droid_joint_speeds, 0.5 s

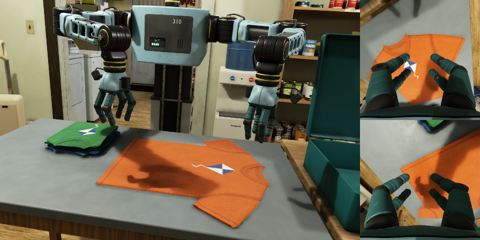R joints 88 20 -96 77 89 -83 -98, 527 -67 174, -1 0 -100, -90 43 1, 40, tips 19 -28 131, 19 28 131, -19 28 131, -19 -28 131. L joints 87 56 -94 82 -91 83 1, 532 341 173, -1 0 -100, 90 -43 0, 39, tips 19 28 131, 19 -28 131, -19 -28 131, -19 28 131. Torso joints 758. Base. Camera 1241 210 413, -95 -12 -30, -14 99 6

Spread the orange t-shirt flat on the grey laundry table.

[-0.16, -0.13, -0.15, -0.23, -0.06, 0.24, -0.60, 0.64, 0.000, 0.000, 0.000, 0.000, 0.000, 0.000, 0.000, 0.000, 0.000, 0.000, 0.000, 0.000, -0.17, -0.10, -0.12, -0.20, -0.02, -0.27, 0.46, 0.65, 0.000, 0.000, 0.000, 0.000, 0.000, 0.000, 0.000, 0.000, 0.000, 0.000, 0.000, 0.000, -0.003, 0.000, 0.000, 0.000]
